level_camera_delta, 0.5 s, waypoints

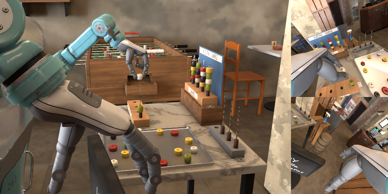R -56 216 319, 0 100 0, 100 0 9, 96, tips 15 -12 123, 21 106 124, 4 106 125. L -23 255 1043, 12 93 -35, -94 0 -33, 7, tips 16 -31 124, 16 -60 125, 7 -45 63. Base. Camera 447, 0 31 95, 100 1 0

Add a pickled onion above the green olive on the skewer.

L502520486500500500493t500487496i502513496m500500500
